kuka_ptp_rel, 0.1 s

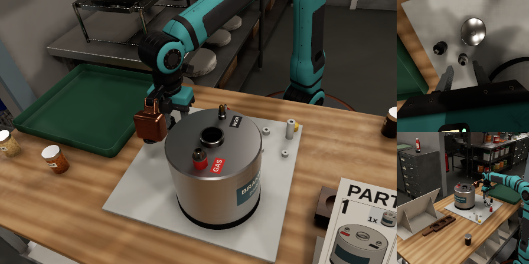R joints 15 4 99 0 77 -29, 671 -162 79, 1 0 -100, -24 97 0, 46. Base. Camera 1112 295 652, -54 -47 -70, -57 82 -11

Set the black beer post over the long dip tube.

PTP_REL {A1 0.01, A2 0.03, A3 0.19, A4 0.00, A5 -0.22, A6 -0.01}
